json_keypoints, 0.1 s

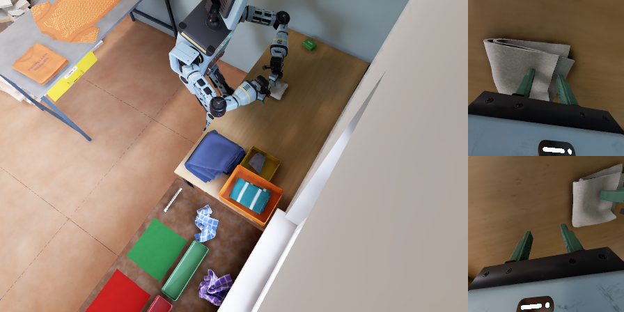R 499 -55 107, 8 20 -98, -6 98 20, 56. L 476 149 38, 8 5 -100, 1 100 5, 44. Base. Camera 958 -1069 1725, -23 31 -92, 84 54 -3
{"right": {"points": [489.0, -79.4, 223.9, 501.1, -92.7, 99.3, 496.6, -18.1, 114.2]}, "left": {"points": [466.4, 142.4, 157.2, 476.7, 180.3, 39.4, 475.9, 116.9, 36.1]}, "base": [0.0, 0.0, 0.000]}

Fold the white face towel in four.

{"right": {"points": [488.9, -79.8, 224.0, 501.0, -93.0, 99.4, 496.5, -18.5, 114.3]}, "left": {"points": [466.6, 139.0, 151.4, 476.6, 177.6, 34.3, 475.8, 117.2, 30.0]}, "base": [0.0, -0.2, 0.000]}
